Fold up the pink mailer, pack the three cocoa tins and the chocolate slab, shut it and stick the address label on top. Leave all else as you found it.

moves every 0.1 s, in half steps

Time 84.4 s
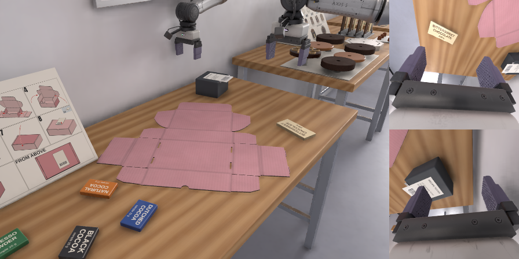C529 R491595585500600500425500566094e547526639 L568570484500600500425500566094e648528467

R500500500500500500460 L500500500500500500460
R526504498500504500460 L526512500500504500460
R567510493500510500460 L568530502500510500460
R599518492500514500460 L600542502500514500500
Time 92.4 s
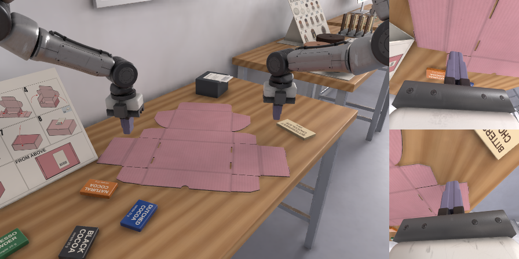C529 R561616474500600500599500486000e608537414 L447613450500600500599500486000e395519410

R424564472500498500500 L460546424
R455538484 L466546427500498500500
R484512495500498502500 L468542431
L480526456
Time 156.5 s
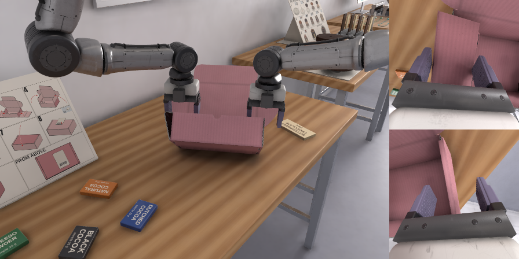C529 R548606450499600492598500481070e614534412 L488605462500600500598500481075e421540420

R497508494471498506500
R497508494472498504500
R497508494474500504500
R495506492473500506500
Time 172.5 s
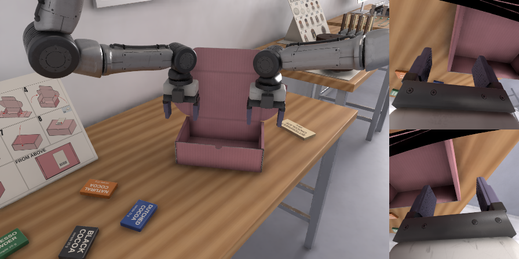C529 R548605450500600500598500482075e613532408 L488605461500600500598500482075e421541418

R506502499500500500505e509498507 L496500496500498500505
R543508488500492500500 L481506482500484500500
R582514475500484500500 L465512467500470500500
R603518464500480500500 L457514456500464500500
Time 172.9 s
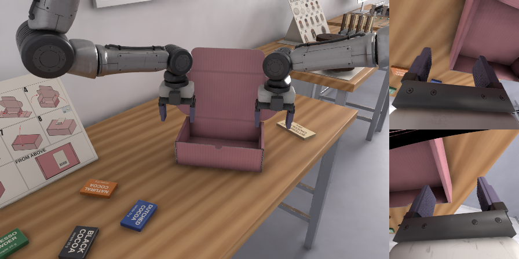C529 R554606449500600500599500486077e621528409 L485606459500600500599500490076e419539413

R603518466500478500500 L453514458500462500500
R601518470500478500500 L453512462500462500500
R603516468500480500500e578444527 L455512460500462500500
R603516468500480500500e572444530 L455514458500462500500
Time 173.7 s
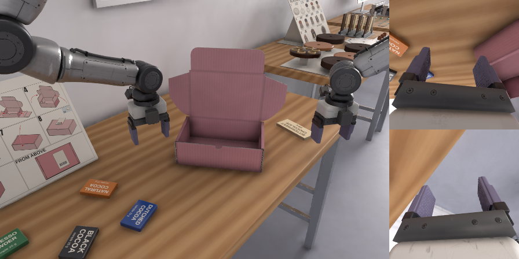C529 R595615444500600500598500522080e650510425 L465612440500600500588500548080e409529392

R488514601500478498500 L451514462500464502500e483470464
R477514604500480500500 L453514458500464502500e485472465
R477514604500480500500 L455512458500462500500
R479512607500480500500 L455512460500462500500
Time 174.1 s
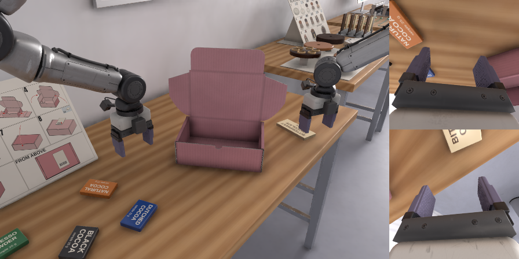C529 R592618466500600500593500537080e648518441 L454615431500600500571500570080e406522384

R477512606500480500500 L455512460500464500500
R479512607500478500500 L453514460500464500500
R480510599500480500500 L457512462500464500500
R487506561500488500500 L474508476500478500500
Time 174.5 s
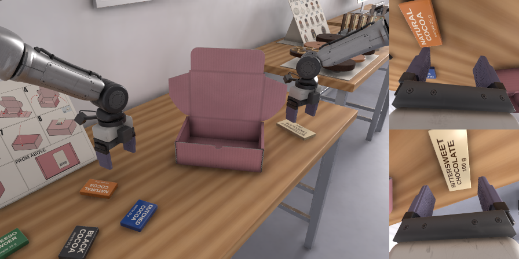C529 R588620486500600500587500550080e643524456 L446617424500600500552500585080e404516378

L493502491
hold
L502500500500500500500
R500504502 L496500498500498500500
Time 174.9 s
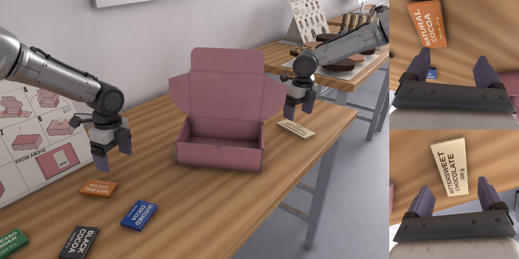C529 R587620491500600500585500553080e643525458 L444618422500600500547500588080e404516377

R500522500 L481506482500484500500
R500542498 L463510467500470500500
R500552496500498500500 L453512458500464500500
R500550498 L457510462500466500500
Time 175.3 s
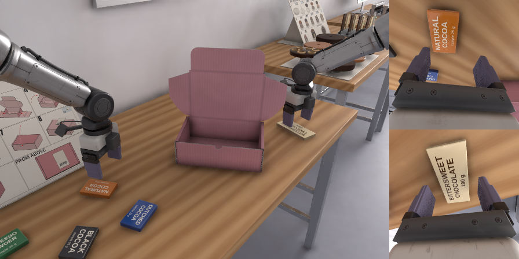C529 R587628491500600500585500553080e639528457 L437619416500600500530500596080e403512374

R502540500500498500500 L474508476500478500500e495486492
R500530500
R500516500
R500504500
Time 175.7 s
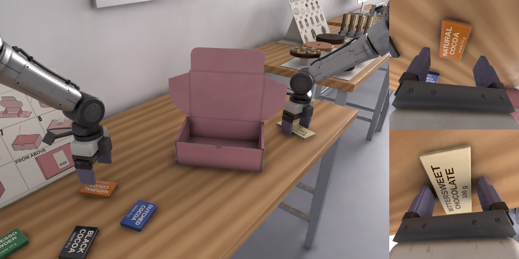C529 R587635491500600500584500554080e635531458 L434620413500600500520500598080e402510372

hold
R500498500500500500460
R500500500500500500460
R500500500500500500460
R500500500
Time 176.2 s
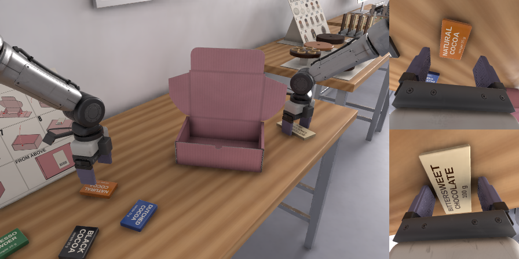C529 R587635490500600500584500554076e635531457 L434620413500600500520500598080e402510372

R500500500500500500460
R500500500500500500462
hold
hold
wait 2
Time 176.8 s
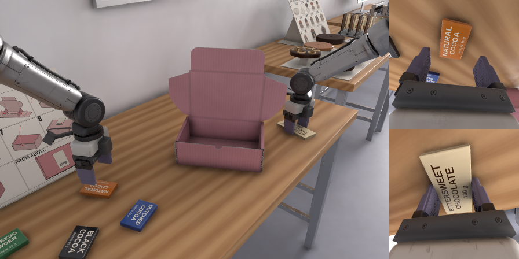C529 R587635490500600500584500554057e635531457 L434620413500600500520500598080e402510372

R502456498
R503412488500502500500
R511404463500508500500
R513424435500512500500
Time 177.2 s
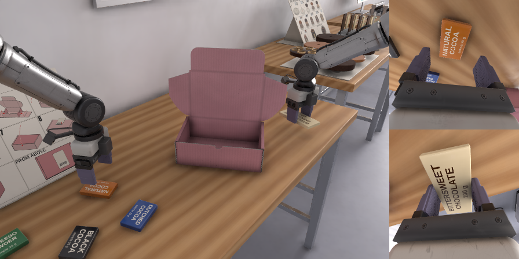C529 R588620487500600500586500552057e644524455 L434620413501600500520500598080e402510372

R515440413500516500500
R518450403500518500500
R520454401500518500500e534450449
R520456401500516500500
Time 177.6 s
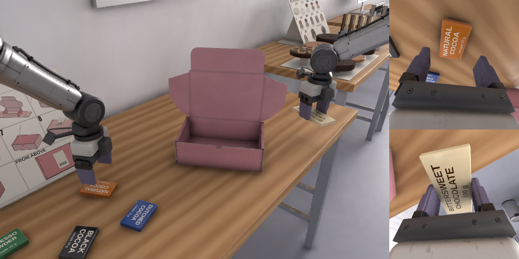C529 R591610470500600500591500542057e652513444 L434620413500600500520500598080e402510372

R520456403500516500500
R518456401498518500500
R516456401498520500500
R506458408500520500500e512454453
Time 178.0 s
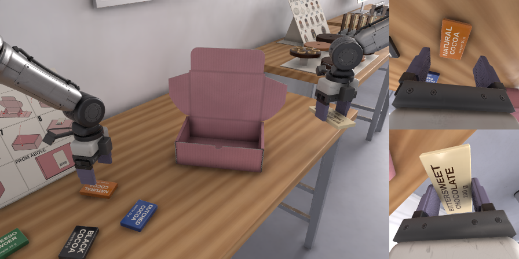C529 R595600449500600500595500530057e657501432 L434620413500600500520500598080e402510372

R467476439500520500500e487500463
R424496476500522500500e458546454
R399514508500522500500e434578452
R396520521500520500500e421586459
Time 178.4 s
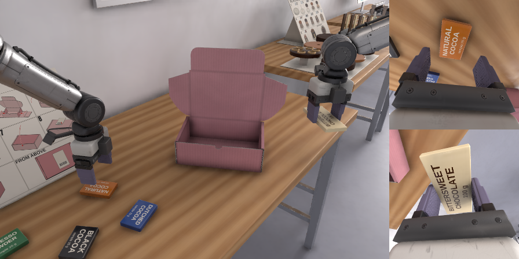C529 R583597439500600500599500512057e650508422 L434620413500600500520500598080e402510372

R397524530500518500500e414586471
R397524532500516500500
R397522532500516500500
R397522532500518500500e394568473
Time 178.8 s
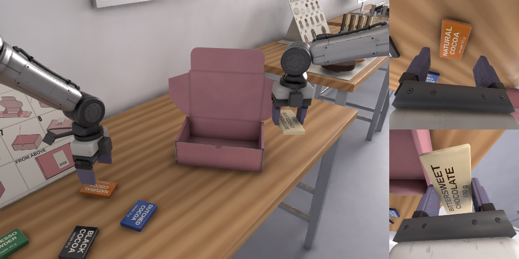C529 R561602445500600500600500499057e630525417 L434620413500600500520500598080e402510372

R397522530500518500500
R397522530500518500500
R399522532500518502500
R405520528500516502500
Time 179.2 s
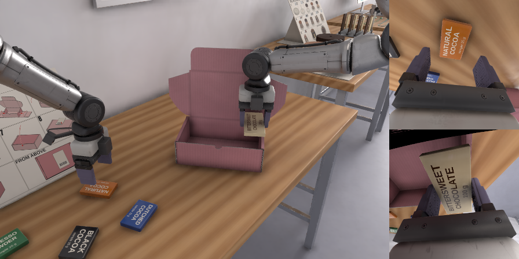C529 R538608452500600500599500486057e607538414 L434620413500600500520500598080e402510372

R440512517
R480502504
hold
hold
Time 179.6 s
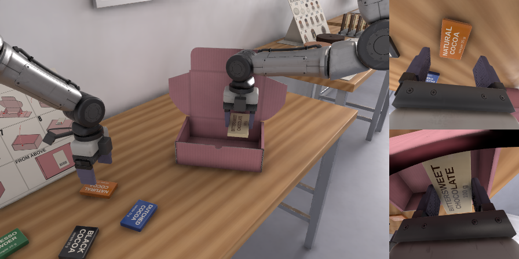C529 R531609454500600500598500482057e599540415 L434620413500600500520500598080e402510372

hold
hold
R501528506
R501556512500502500500
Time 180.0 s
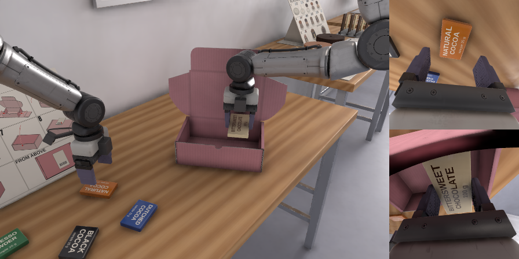C529 R531611454500600500598500482057e599541416 L434620413500600500520500598080e402510372

R501566512
R501564506e488512525
R502566504e488514527
R502562504
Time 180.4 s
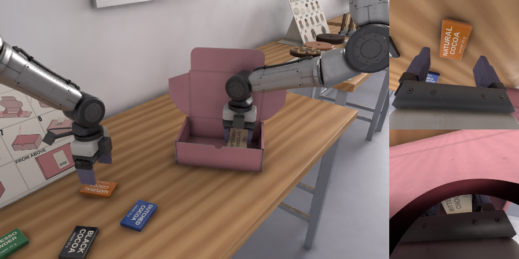C529 R531626456500600500598500481057e595544421 L434620413500600500520500598080e402510372

R502542502
R500522500
R500512500
R500512500500500500510
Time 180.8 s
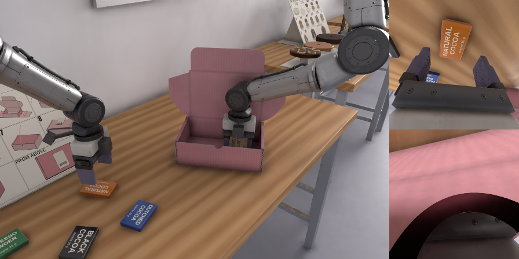C529 R531633456500600500598500481057e593545423 L434620413500600500520500598080e402510372

hold
hold
R500500500
hold
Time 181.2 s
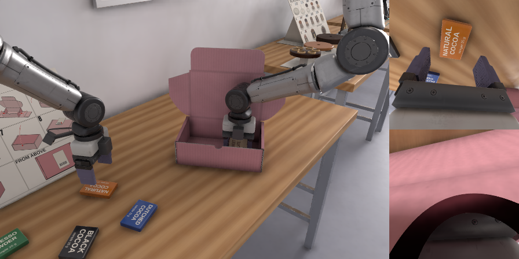C529 R531634456500600500598500481064e593545423 L434620413500600500520500598080e402510372

hold
hold
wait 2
R500456500500500500489 L500522500
R500410500500498500500 L500544500500504502500
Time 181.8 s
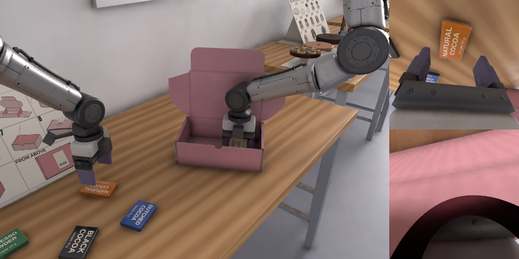C529 R531630457500600500598500481067e594545422 L433622413500600500520500598080e403512373

R506392497500496500500e536480475 L504552498
R510396497500490498500e540482483 L502548500500504500500
R520408498500478500500 L500540500
R530426496500468500500 L500530500500502500460
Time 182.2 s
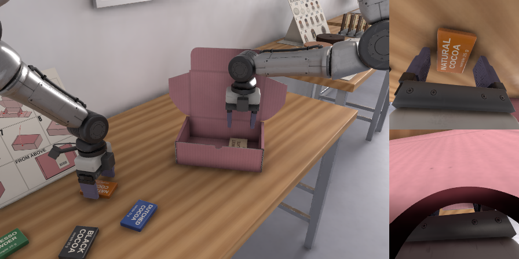C529 R533608456500600500600500490056e603541418 L434632413500600500523500597080e408519375

R537442495500464500500 L502516498500500500460
R533458493500466500500 L500504502500500500460
R518476496500478500500
hold
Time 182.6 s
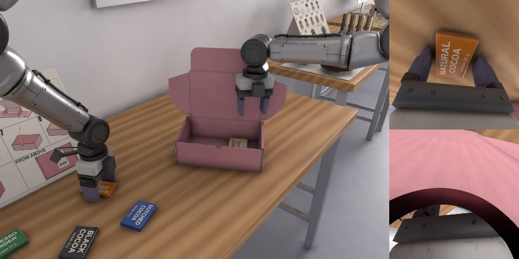C529 R540599455500600500599500512056e613538421 L434635413500600500524500597072e410520375

R500500500 L498500500500500500460
L498500500500500500465
hold
hold
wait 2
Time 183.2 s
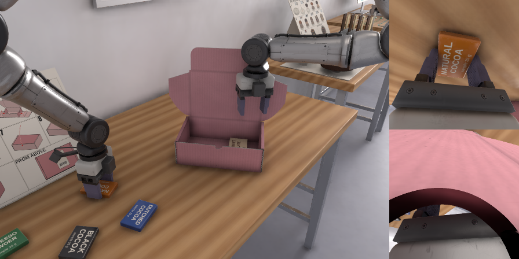C529 R540599455500600500599500513056e613538421 L434634413500600500524500597054e409520375

R514484497500484500500 L504456500
R528468496500468500500 L508414505500504500500
R535462495500462500500 L525408514500516500500e458452495
R535462495498464500500 L544422528500528500500
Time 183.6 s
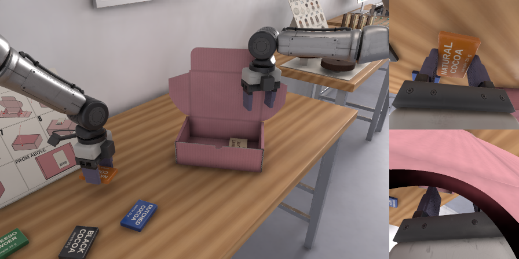C529 R544593454499600500595501531056e620536425 L436621414500600500528500596054e403512373

R537462495498464500500 L555440537500534500500
R537464495500462500500 L557452537500536500500
R535464495500462500500 L559458537500538500500
R534464497500464500500e549476540 L559458537500538500500
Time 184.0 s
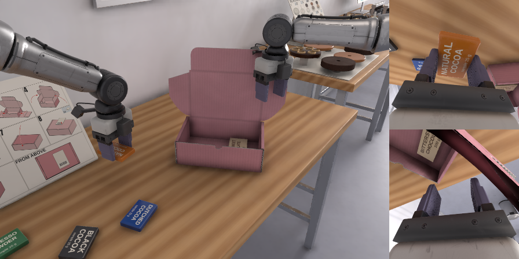C529 R552585453500600499583501556056e631531431 L448609422499600500553500585054e402513376

R534466499498464502500 L559458539500536500500
R532470505498464500500 L559460539500536498500
R525474512500464500500 L559460537500536498500
R520478520500462500500 L557462537500536500500e517536534
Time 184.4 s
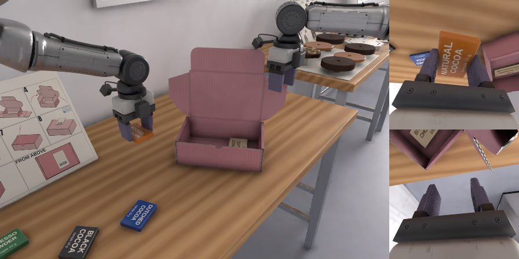C529 R559578454499600499565502576056e639526440 L461600430500600500574500568054e405519381

R520482530500462500500 L559472537500536500500e523542538
R517486538500464500500 L561482539500536500500e531546541
R512490543498464502500 L561496539500536500500
R510494547498464502500 L561510539500536500500
